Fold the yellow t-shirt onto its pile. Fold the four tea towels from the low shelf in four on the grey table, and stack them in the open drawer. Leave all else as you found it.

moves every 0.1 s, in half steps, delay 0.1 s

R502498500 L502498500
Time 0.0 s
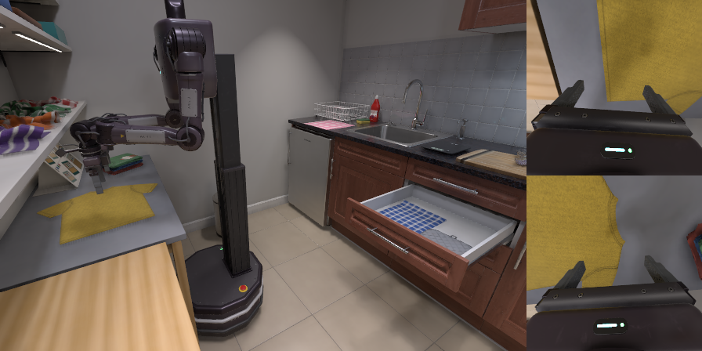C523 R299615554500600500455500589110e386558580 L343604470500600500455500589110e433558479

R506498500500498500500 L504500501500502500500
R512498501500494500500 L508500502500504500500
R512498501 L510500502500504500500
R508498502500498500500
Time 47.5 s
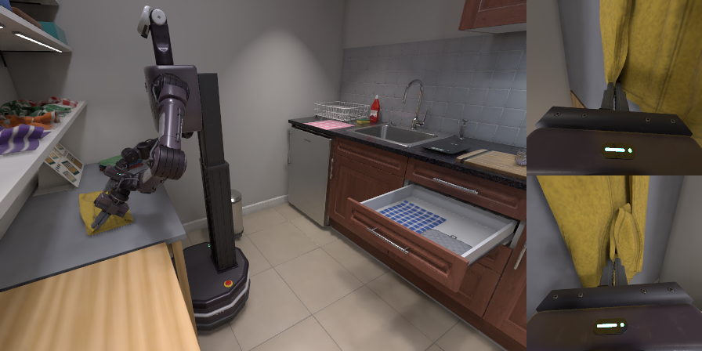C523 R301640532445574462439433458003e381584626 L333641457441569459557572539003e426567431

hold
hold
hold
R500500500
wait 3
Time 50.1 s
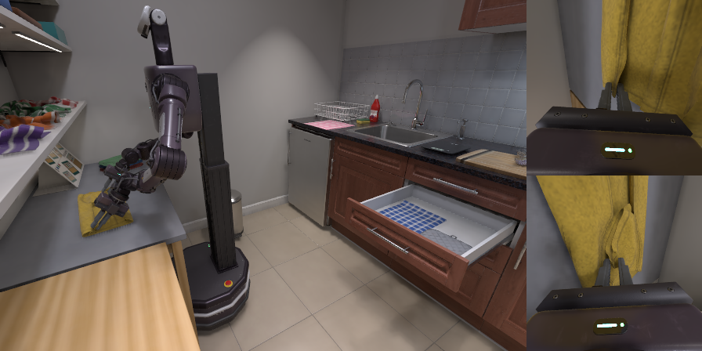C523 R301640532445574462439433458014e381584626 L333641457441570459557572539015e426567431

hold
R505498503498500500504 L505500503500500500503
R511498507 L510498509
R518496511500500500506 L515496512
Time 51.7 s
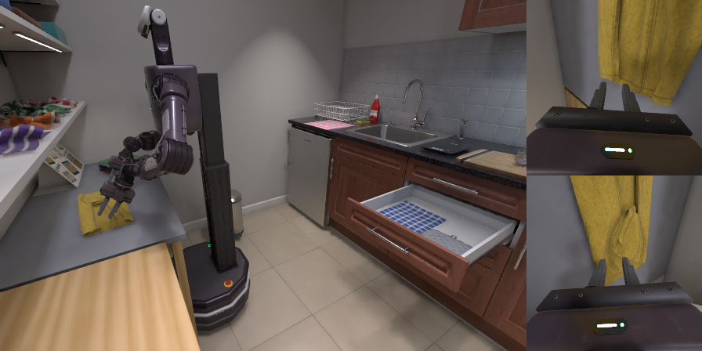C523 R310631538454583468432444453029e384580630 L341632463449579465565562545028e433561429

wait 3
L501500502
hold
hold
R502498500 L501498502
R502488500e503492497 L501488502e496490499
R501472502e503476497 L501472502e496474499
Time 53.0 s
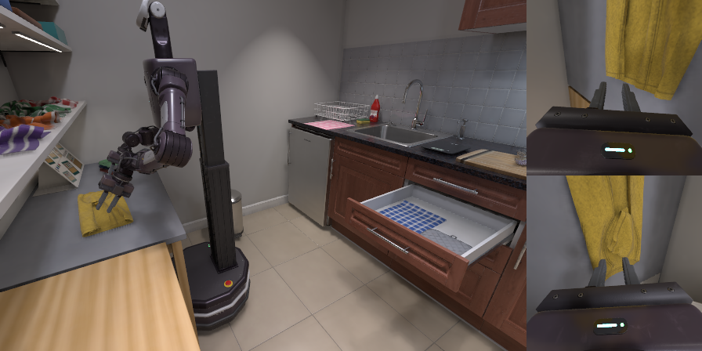C523 R310624538454583468432444453029e384573630 L341625463449579465565562545028e433554428

hold
hold
R501498502
L501498502
B500500501
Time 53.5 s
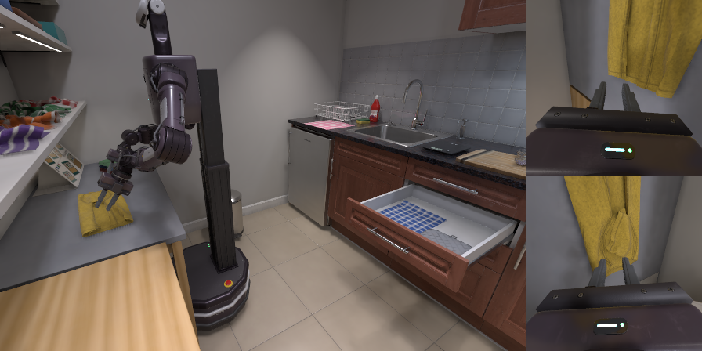C523 R310622538454583468432444453029e384572630 L342623463449579465565562545028e433552429

B499498509
B498494524
B497490540
B497487553
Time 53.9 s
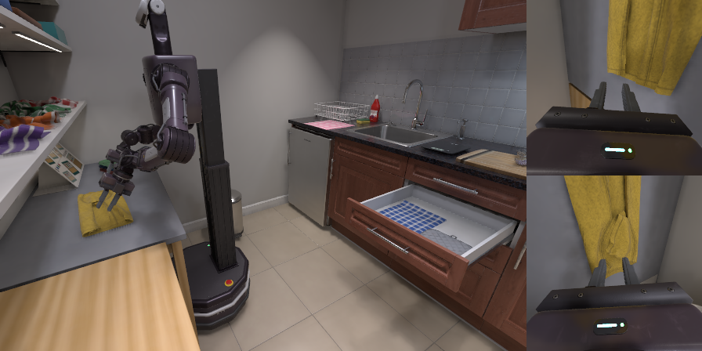C523 R310622535455583467434444451029e382572631 L344624462450579464563562547028e437553431

B496484561
B496483566
B496483567
B496484565
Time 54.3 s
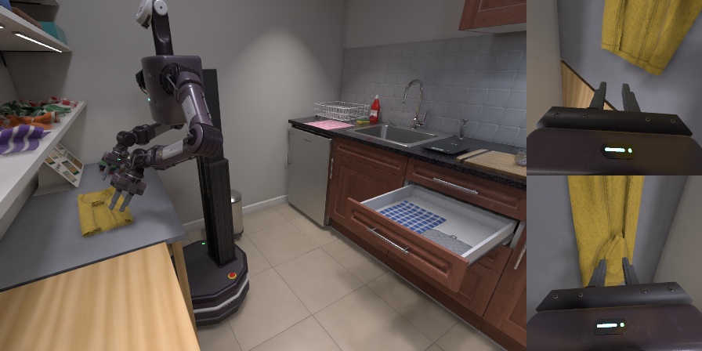C523 R312622525461583459444444440029e365572631 L359623459458579455554562558028e456553444

B496486557
B497489546
B498492533
B499496518
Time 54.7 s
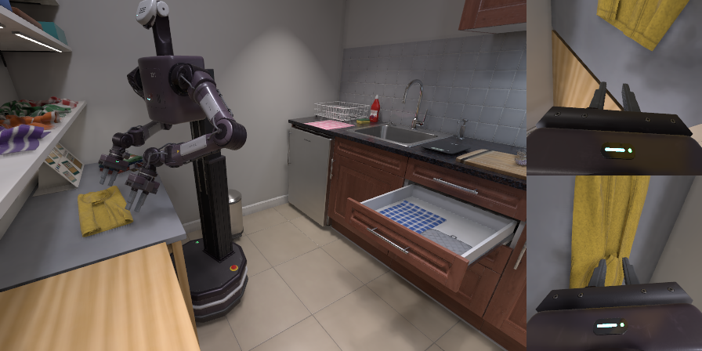C523 R316622514470583453455444431029e349572628 L374623458466579448543562566028e472553461

hold
hold
hold
hold
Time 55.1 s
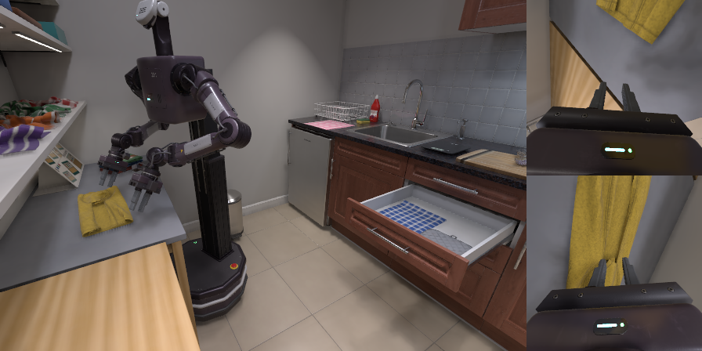C523 R317622512471583452458444429029e347572627 L377623457468579447540562568028e474553464

hold
hold
hold
hold
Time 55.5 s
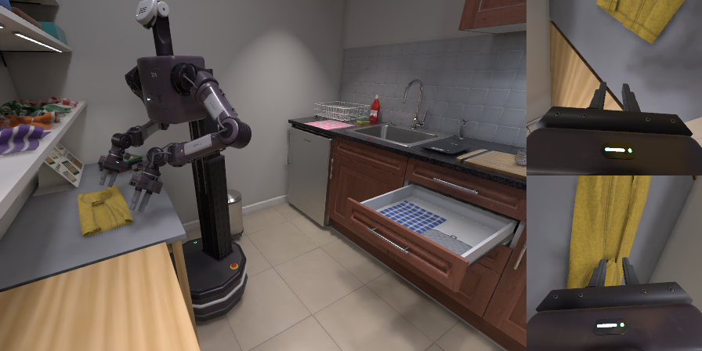C523 R317622512471583452458444429029e347572627 L377623458468579447540562568028e474553464

B500500504
B500499517
B500498534
B500498549
B499498558
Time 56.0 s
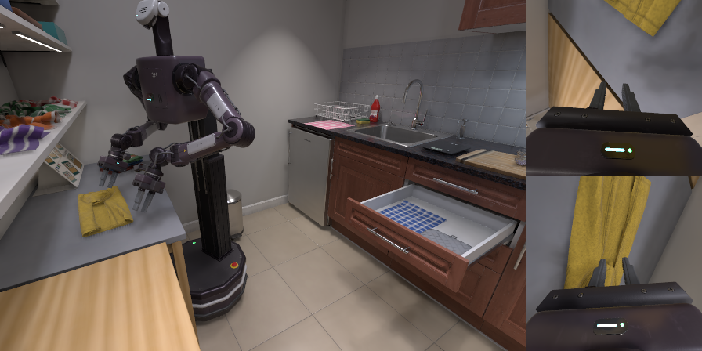C523 R320622508474583450461444427029e343572625 L382623457471579446537562570028e479553468

B499497563
B499497562
B500498556
B500498544
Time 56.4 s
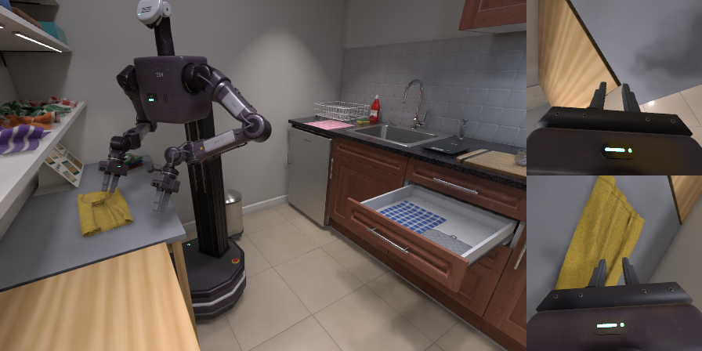C523 R331622494483583446476444421029e331572613 L402623455481579441523562575028e495553485

B500498528
B500499511
hold
hold
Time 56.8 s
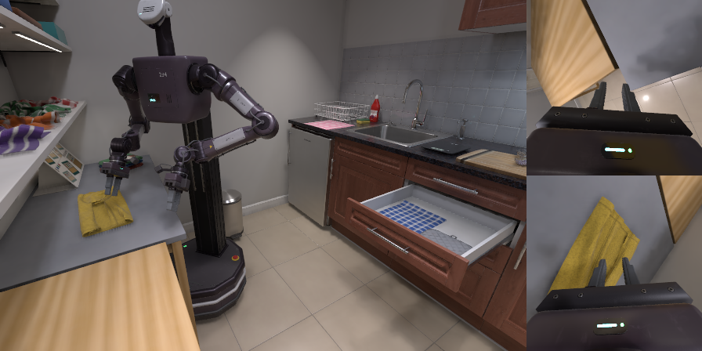C523 R337622488489583445483444419029e326572606 L411623456487579440516562577028e501553494

hold
hold
R500500494502498500500 L488498505501498502500
R496500484506494501503 L473500510505496505503
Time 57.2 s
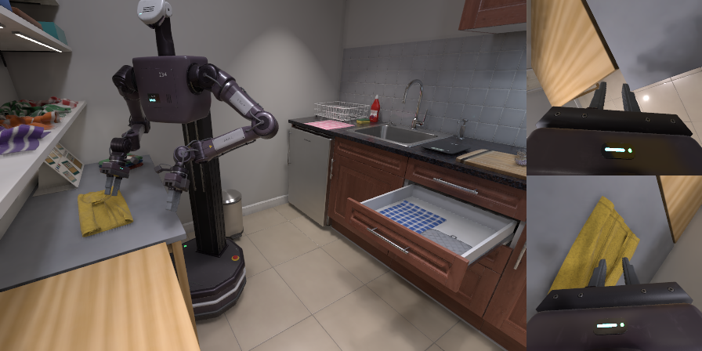C523 R337622488489583445483444419029e326572607 L410623456487579440516562577028e501553494

R492500475508490502500 L459500514508492508500
R494500467510488501504 L448500518510490511504
R492500459514484501500 L433500520511488513500
R489502452516482504500 L424502524515486516506
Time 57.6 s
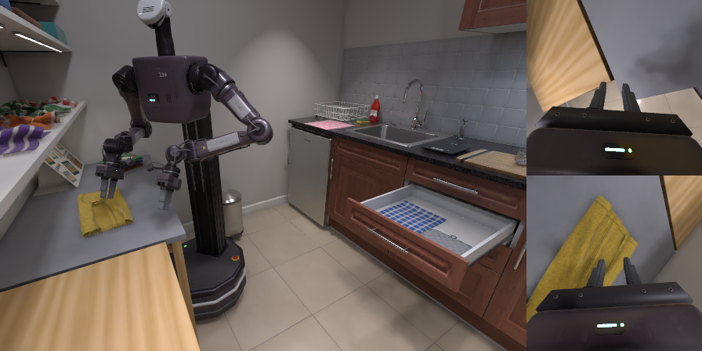C523 R335623482492586450491450414033e330576600 L400624459485581444506557582033e496559496

R488504450517480504500 L419502527518484519500
R488504451520478503503 L419502527518484519500
R491502454520478503500 L423504526518484519500
R492504457520478503500 L428504523517484521503
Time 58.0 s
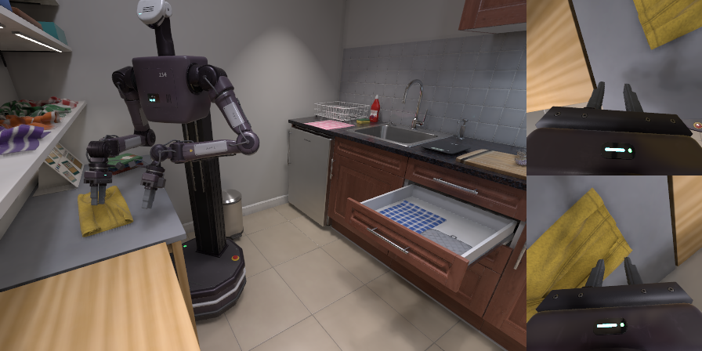C523 R333624470496593462507463407036e340584583 L382624464479586453488546588034e483572503

R491504461520478503500 L434504523517484521500
R492504465519478505503 L439504522518484519500
R491506471519478505500 L444504519518482519500
R492506473520478503500 L448504518517484521503
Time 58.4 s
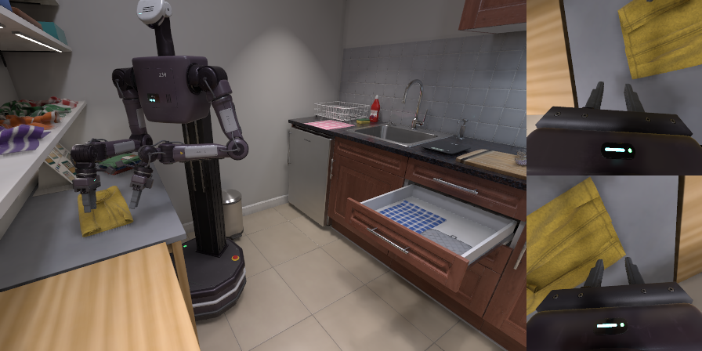C523 R331625461498597477524478406039e343586564 L367626468471588462471530591037e470582515

R493506478520478503500 L455506515517484521500
R494506482519478505503 L463506515518482519500
R495508486517478504500 L468506513516484518500
R496508491518478502500 L475508510515484520503
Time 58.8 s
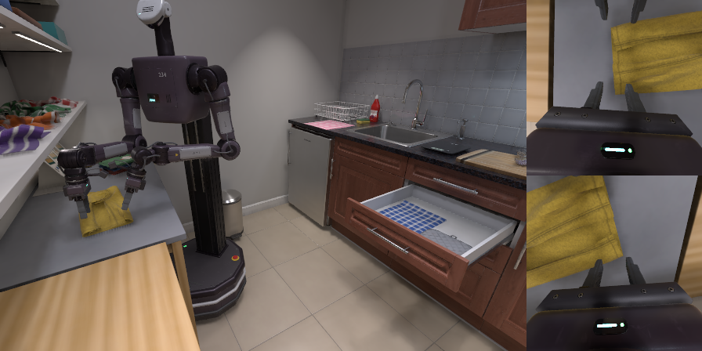C523 R329627456498600492541494409042e342584550 L358627471463588470456511589040e459585528

R497510495520478503500 L482508508517482521500
R500510498519480505500 L488508507518484519500
R500516502512486503500 L493514504511490513500
R500522502506494501503 L499522504505496505500
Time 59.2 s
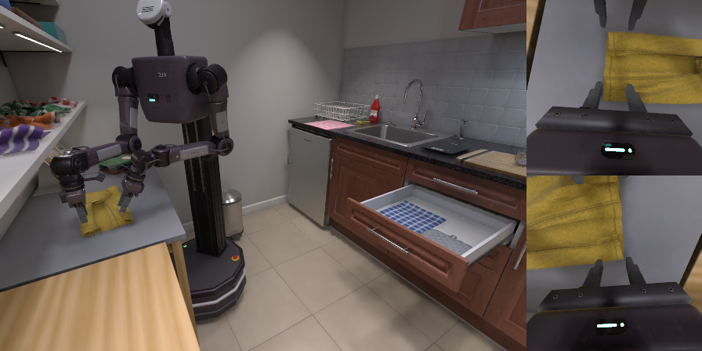C523 R329630455495600506555507417042e340582541 L354630472453585476445493583043e449584543

R501526502502498500500 L501526502501498502500
R502526500 L502526500
R501522502 L501520502
R500512502500500500503 L500514500
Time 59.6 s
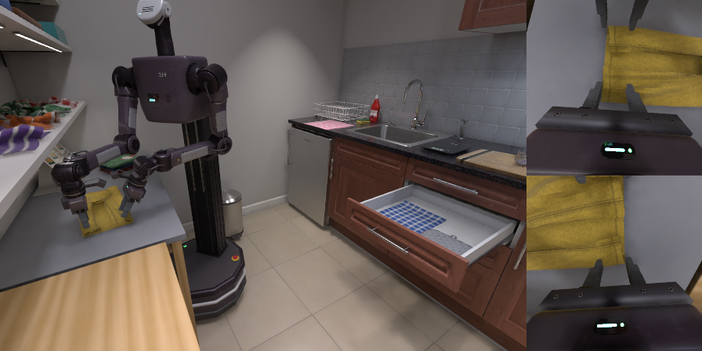C523 R329636455495600508556509418042e338581540 L354636472452584476444491582043e447584546

R501506502
L502500500
L501498502
hold
hold
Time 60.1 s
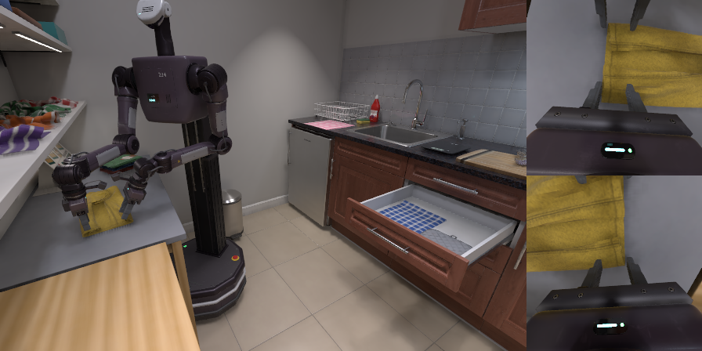C523 R329637455495600508556509418045e338581540 L354637472452584476444491582043e447584546

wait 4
L502498500
L504498501
hold
hold
hold
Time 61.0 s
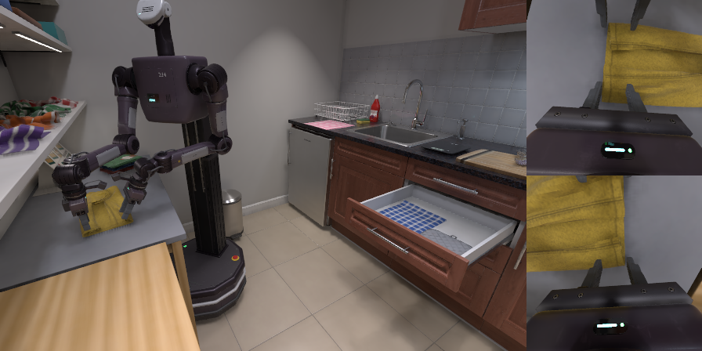C523 R329637455495600508556509418045e338581540 L354637472452584476444491582043e447584546

R502506500 L502504499
R504514499 L503512495
R502518500 L501514494
R502518500 L503514497
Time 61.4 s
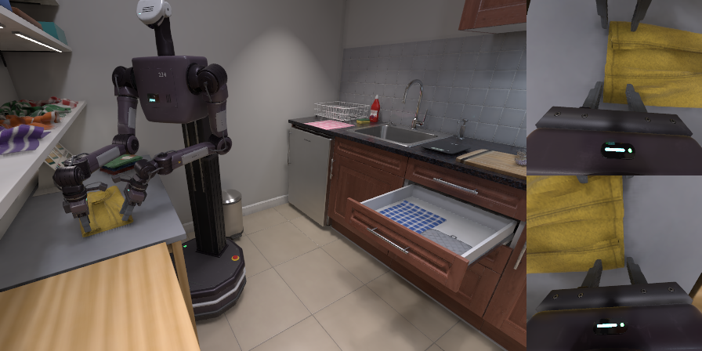C523 R329639455495600508556509418045e337581540 L354639471452584476444491582043e447584546

R502516500 L502514500
R501516502 L501514502
R502514500 L501512502
R502510500 L501510502
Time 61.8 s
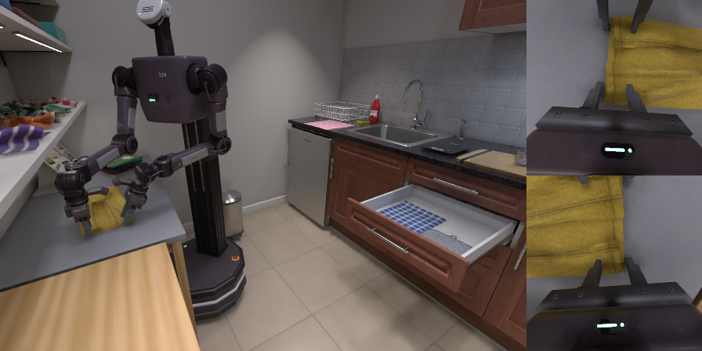C523 R329644455495600508556509418045e336581540 L354642471452584476444491582043e446584546

R500506502 L502508500
R500504502 L502504500
hold
R502500500
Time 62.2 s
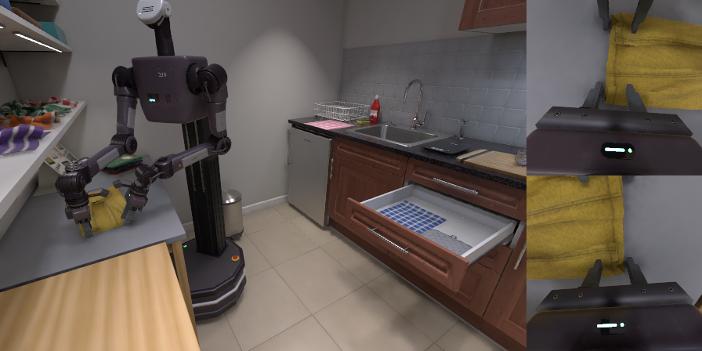C523 R329645455495600508556509418045e336581539 L354644471452584476444491582043e446584546

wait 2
R501500504498500500493 L499500504500500500495
R499500504498500500488 L499500504500500500490
R499500506 L499500506
R499500506500500500483 L499500506500500500484
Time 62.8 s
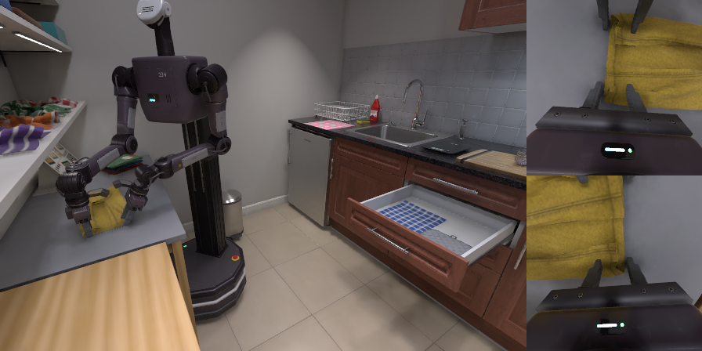C523 R329645455495600507556508418045e336581540 L354644471452584476444491582043e446584546

R499500506 L499500504
R499502506500500500494 L499500504500500500494
R499502506 L499500504
R499502504500500500494 L499502506500500500494
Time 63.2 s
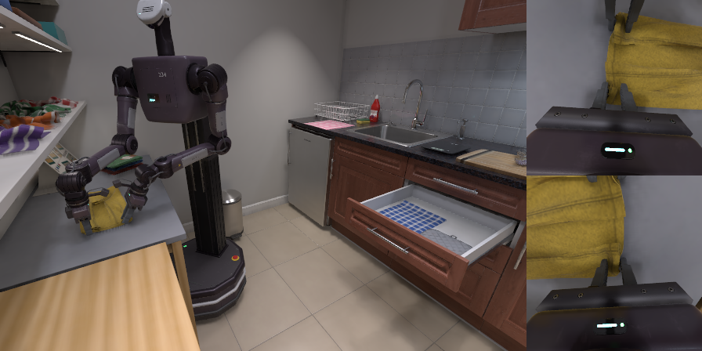C523 R328645456495600507556509418022e336581540 L354644472452584476444491582022e446584546

R499502506 L499502506
R499502506500500500494 L499502506500500498495
R499502506
R499502506500500500497 L499502506500500500496
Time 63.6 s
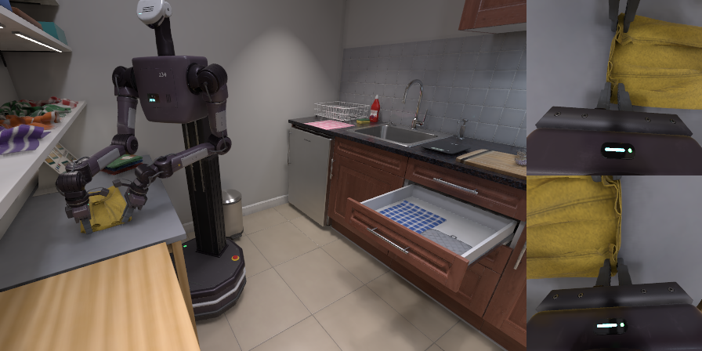C523 R328645456495600508556509418011e336581541 L353644473452584476444491582012e446584546

R496504507 L498502508
L498502508
R496504507 L498502508
R496504509
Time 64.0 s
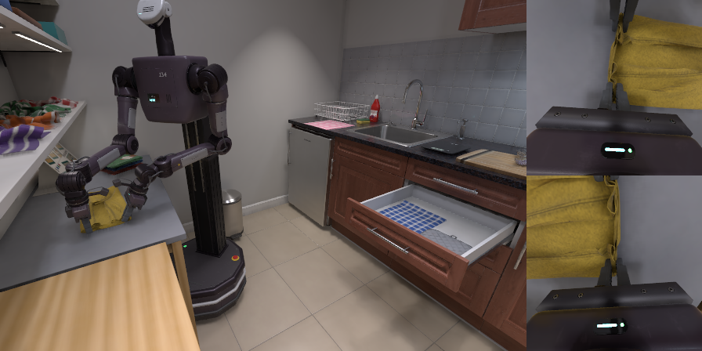C523 R328645457495600507557509418008e336582541 L353644473452584476443491582007e447584546

L499502506
hold
hold
hold
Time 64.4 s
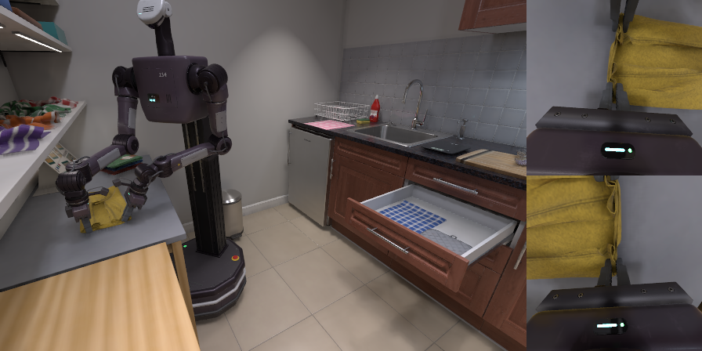C523 R327645457496600507557509418008e336582542 L353644474452584476443491582007e447584546

R499496506500500500500 L499494506
R496488507498500500500 L499486506499500498500
R496476507496500499495 L496474507497500497495
R496466507496500499500 L496466507496500499500
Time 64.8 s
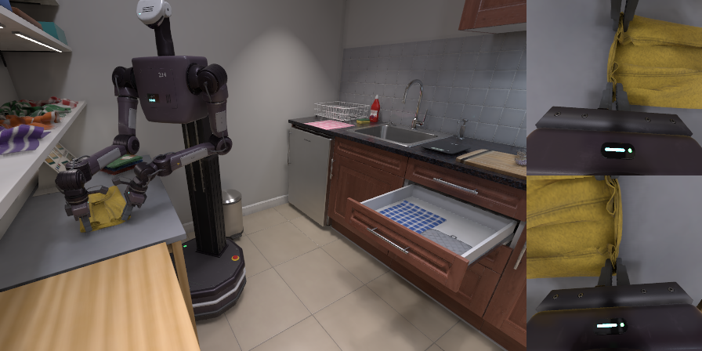C523 R326643458496600506556507418007e336582543 L352642475453585475443492582006e447584545

R496464507496500499500 L498466508496500499500e503500497
R495466511497500497500 L496468509497500497500
R494468515497500497500 L492470515497500497500
R492470516 L490472516497500497500
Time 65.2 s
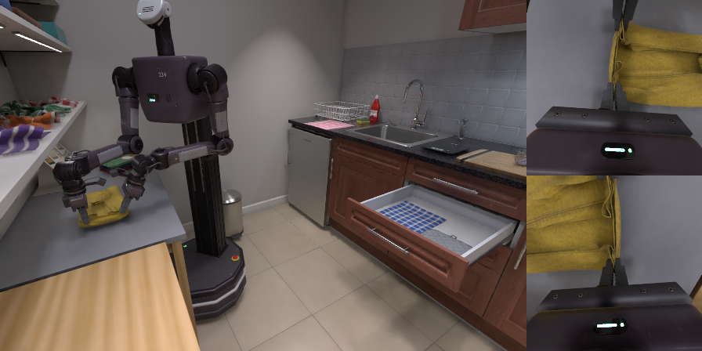C523 R325636460498600503557504418004e339583546 L351635476454585473443495582004e449584544

R489472520498500500500 L489474518497500497500
R486474521497500497500 L486474521496500499500
R485476525497500497500 L483476527496500499500
R485478527 L483480527497500497500
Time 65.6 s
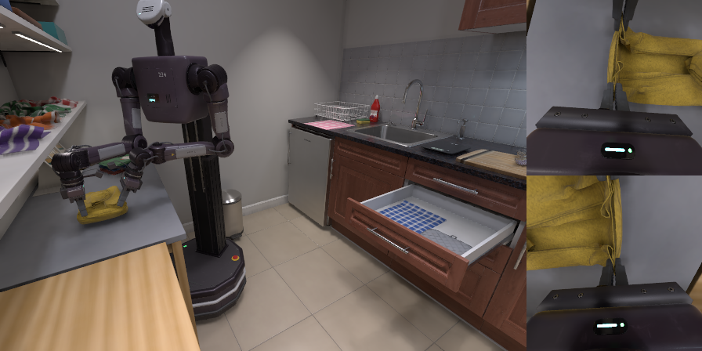C523 R322630464500600501557501418004e343584549 L348629481456585471443499582004e451585539

R491486518498500500500 L492488516
hold
hold
hold
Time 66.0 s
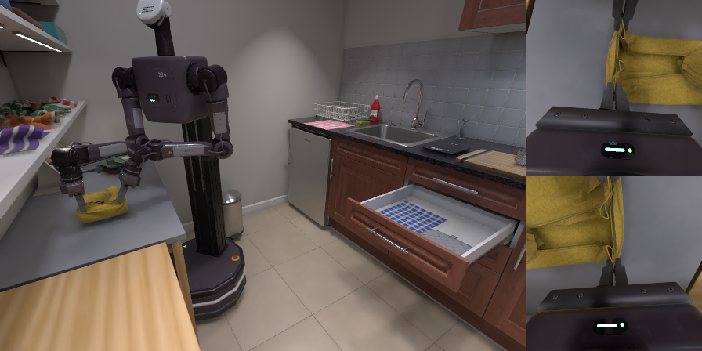C523 R320628467500600500557500418004e345584551 L346627483457585470443500582004e451585535

hold
B499498500
L500498502 B495492500
B488483500
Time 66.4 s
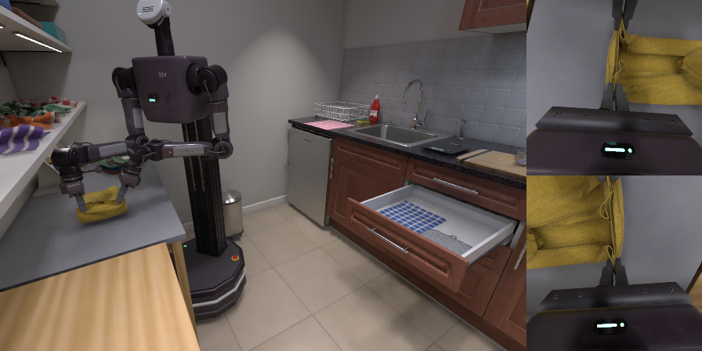C523 R320628467500600500557500418004e345584552 L346627484456585470443500582004e450585536

B480473500
B474464500
B470457500
B466452500
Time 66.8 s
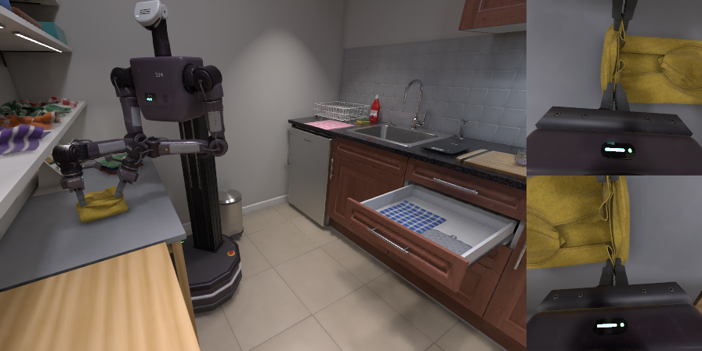C523 R311628481500600500557500418004e337585563 L336627497456585470443500582004e443585547

L500500500 B464450500
B464450500
B465451500
B467454500
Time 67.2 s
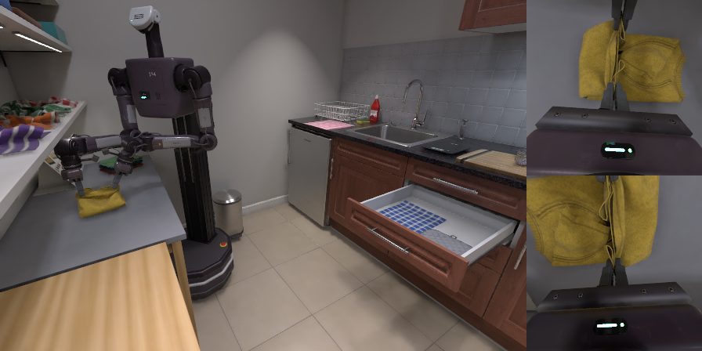C523 R295628504500600500557500418004e322584585 L320627520457585470443500582004e427585569

B471459500
B476466499
B482475499
B489485500
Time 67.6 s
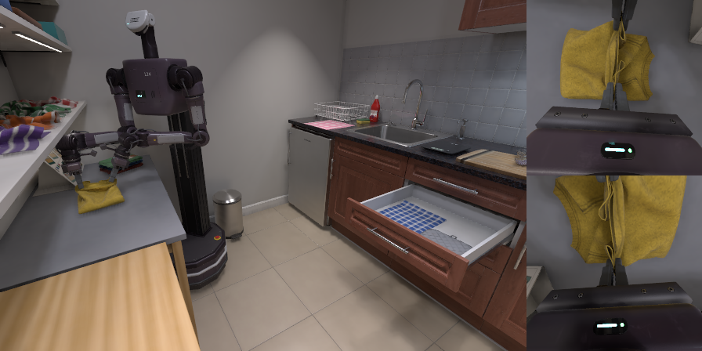C523 R282628522500600500557499418004e309584604 L308627538457585470443501583004e414585588

B496494501
hold
hold
hold
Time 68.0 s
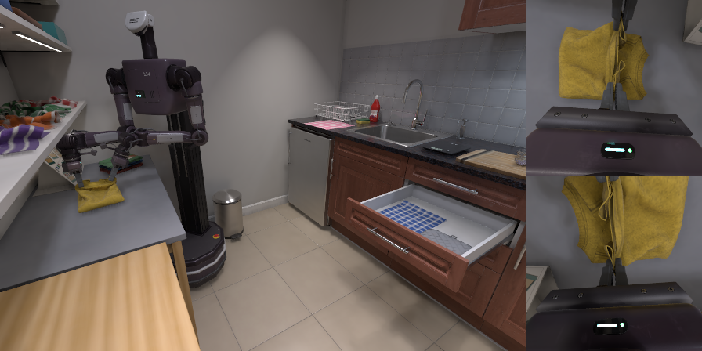C523 R281628523500600500557500418004e306584608 L307627540457585470443500582004e411585592

hold
hold
hold
hold
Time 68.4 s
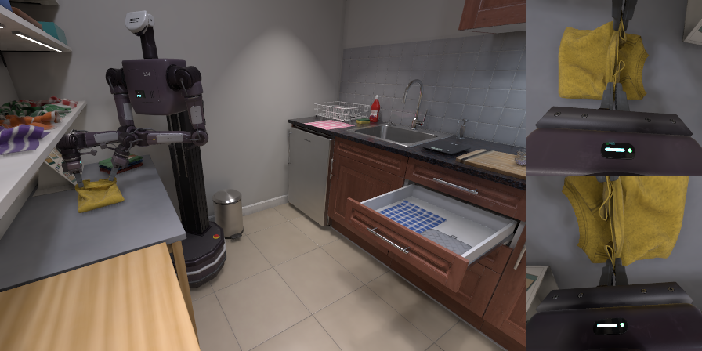C523 R281628524500600500557500418004e306584608 L306627540457585470443500582004e411585592

hold
R499504506498500500500 L499504506498500500500
R495508513496500499500 L495510513497500497500
R491514518495500497500 L491516518495500497500
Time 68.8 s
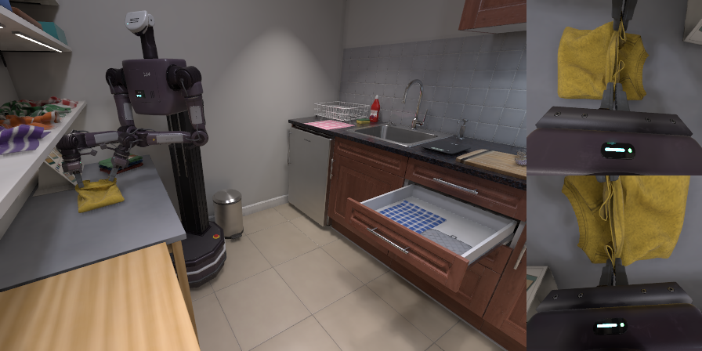C523 R281629524500600499557499418004e306585608 L306628541457585469443501582004e411586591

R489520518493500496500 L489520518493500496500
R489524518493500496500 L491524518493500496500
R489526518493500496500 L491524518493500496500
R491526518493500494500 L492526516493500494500
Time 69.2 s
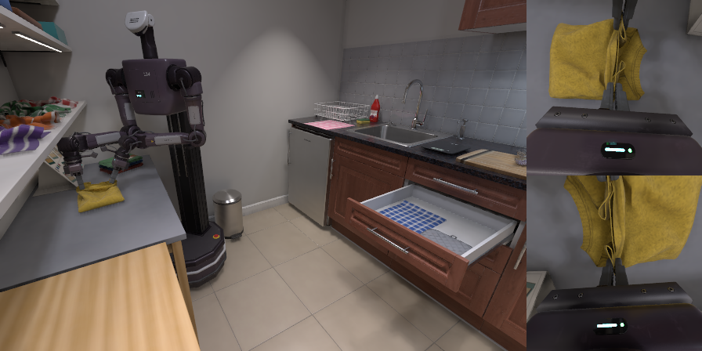C523 R278633528504600494557493418004e308585613 L304633544460585465443507582004e410586588

R492526515493500494500 L492526515491500494500
R495522511493500496500 L493520511493500496500
R498516510494500499500 L496514509497500497500
L499508506498500500500
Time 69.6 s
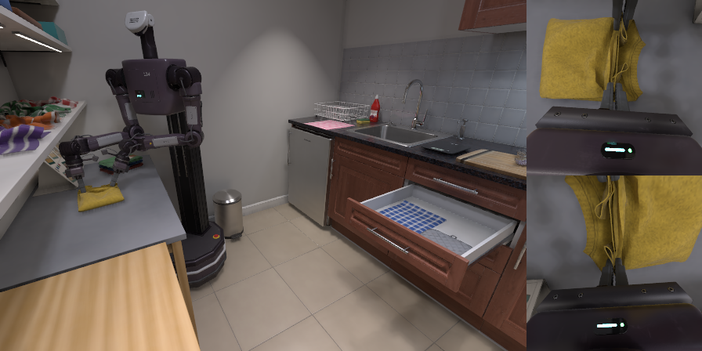C523 R276639531507599489556487418004e310585616 L301638547463584461444513582004e406586586

hold
L504498501
hold
hold
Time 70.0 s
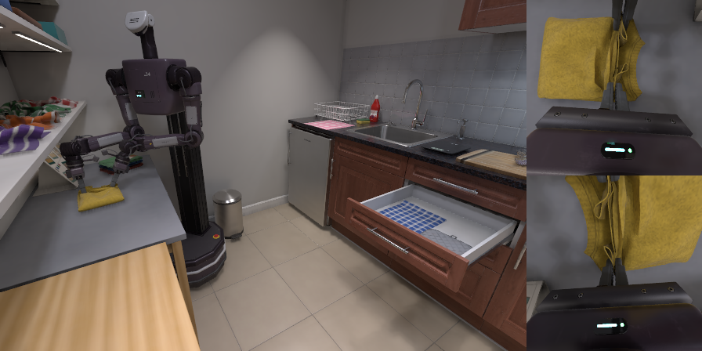C523 R276640531507599488556486419004e310585617 L301639547463584460444514582004e406586586

R502500500500500500509 L502500500500500500509
hold
R502498500500500500510 L502500500500500500510
R501498502498500500506 L502498500498500500505
R501498502
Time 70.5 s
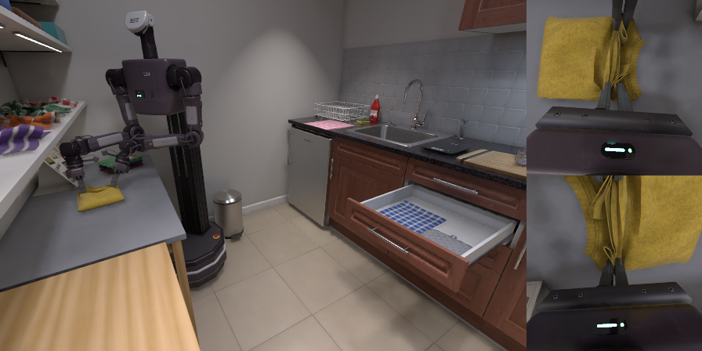C523 R276640531507599489556486419004e310585617 L301639547463584461444514582014e406586586

L501498502500500500500
R502498500
hold
hold
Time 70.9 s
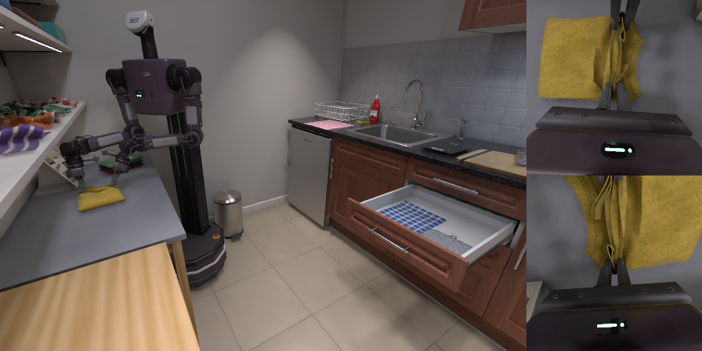C523 R276640531508599488556486419010e310585617 L301639547463584460444514582010e406586586

hold
R502498500500500500508 L502498500500500500508
R501498502
L500498502
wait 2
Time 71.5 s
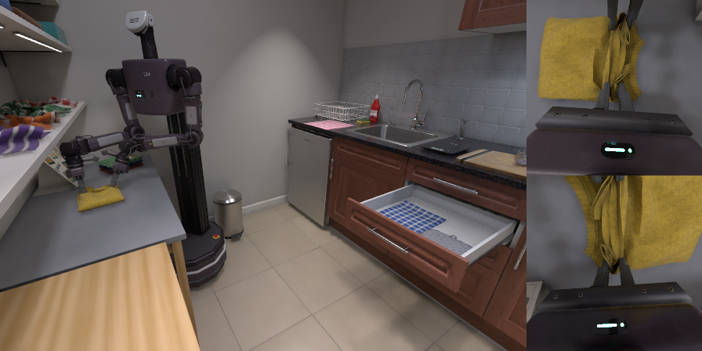C523 R276640531508599488556486419018e311585617 L301639548463584460444514582018e405586586

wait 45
R501498502500500500505 L501498502500500500505
R496496507 L498496508
R495494513500500500510 L495494513500500500510
R495492513 L495492513
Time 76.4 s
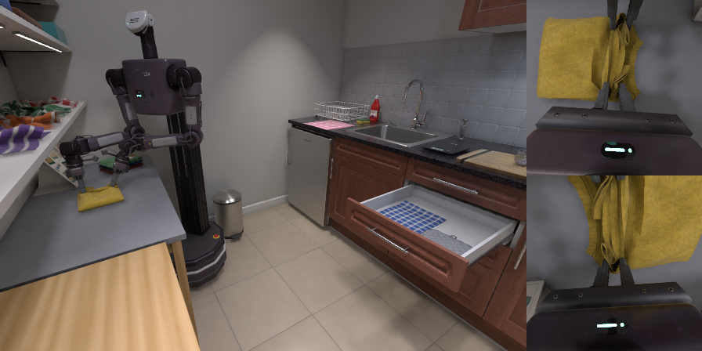C523 R275639532508599488556486419021e311585617 L301639549463584460444514582018e405586586

R495492511 L496492509
L499496506
R502496500
R502496500500500500506e500500506 L501498502500500500514
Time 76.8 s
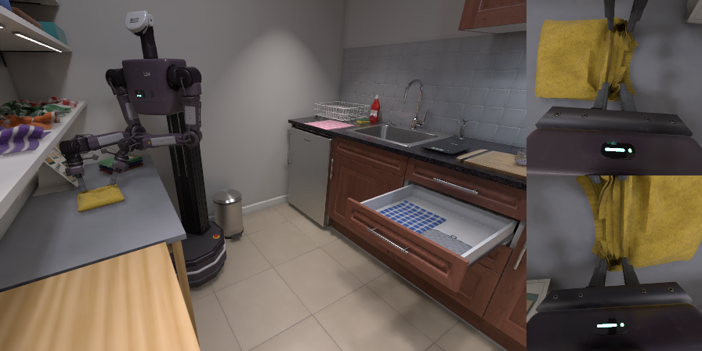C523 R274638534508599488556486419028e312585617 L299638550463584460444514582027e403586586

R501488502e504500507 L501488504
R500480506 L500480506
R501484504 L501484504
R500494502
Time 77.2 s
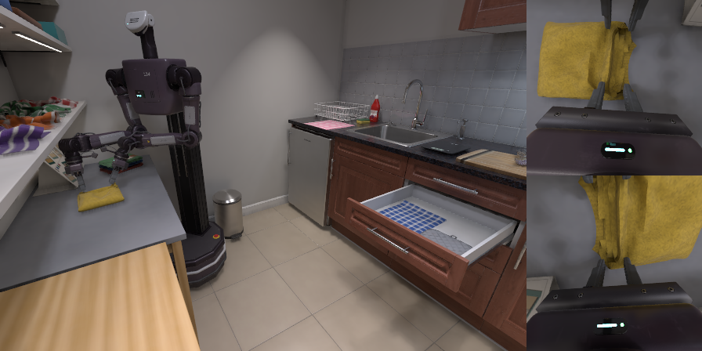C523 R274636534508599488556485419034e314585618 L299635551464584460444514582034e403586585

R500496500500500500504e494502507 L500498500500500502504
R501488502e499502506 L500488500
R503474505e502500499 L501474502500500500500
R501476502e499498496 L501476504
